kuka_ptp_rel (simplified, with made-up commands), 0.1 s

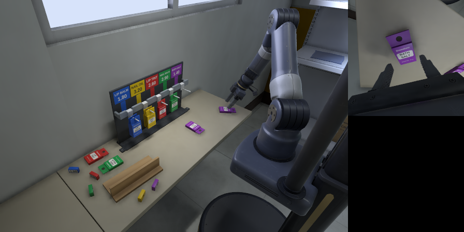R joints 49 51 94 40 42 60, 419 -263 55, 33 27 -91, -65 76 0, 64. Torso joints 541. Base. Camera -53 747 737, 54 -60 -59, -73 -68 2

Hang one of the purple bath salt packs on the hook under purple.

PTP_REL {A1 -0.06, A2 1.19, A3 -0.15, A4 0.81, A5 -0.81, A6 -1.01}
